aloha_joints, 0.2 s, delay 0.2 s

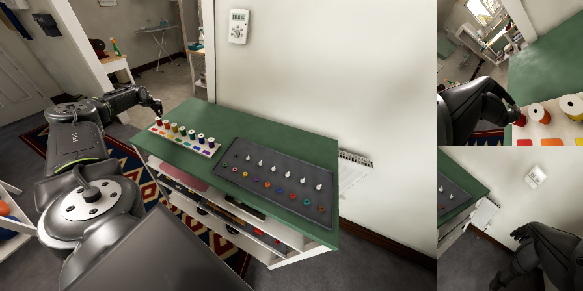R joints -66 76 93 125 88 -81 21, 376 -426 284, 0 0 -100, 100 0 0, 81, tips 13 -10 103, 18 89 104, 3 90 105, -11 90 102, -24 88 86. L joints 75 84 -88 55 95 -39 3, 459 725 102, 4 2 -100, -84 -53 -4, 5, tips 14 -26 104, 14 -49 105, 5 -38 53, -9 -36 47, -18 -36 43. Torso joints 738. Base. Head 38 46. Camera 115 50 560, 55 43 -72, 61 -79 0
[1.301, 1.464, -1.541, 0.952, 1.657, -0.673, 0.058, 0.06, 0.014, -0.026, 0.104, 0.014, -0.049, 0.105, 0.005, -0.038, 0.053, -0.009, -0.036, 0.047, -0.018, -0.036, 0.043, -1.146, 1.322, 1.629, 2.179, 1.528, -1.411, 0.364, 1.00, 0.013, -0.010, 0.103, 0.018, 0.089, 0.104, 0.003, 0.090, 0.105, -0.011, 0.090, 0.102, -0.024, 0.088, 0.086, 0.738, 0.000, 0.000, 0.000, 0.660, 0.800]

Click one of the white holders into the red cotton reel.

[1.350, 1.386, -1.628, 0.734, 1.831, -0.665, -0.127, 0.00, 0.016, -0.038, 0.101, 0.016, -0.037, 0.101, 0.005, -0.038, 0.053, -0.009, -0.035, 0.047, -0.018, -0.036, 0.043, -1.145, 1.322, 1.632, 2.178, 1.529, -1.415, 0.363, 1.00, 0.013, -0.010, 0.103, 0.018, 0.089, 0.104, 0.003, 0.090, 0.105, -0.011, 0.090, 0.102, -0.024, 0.088, 0.086, 0.737, 0.000, 0.000, 0.000, 0.658, 0.800]
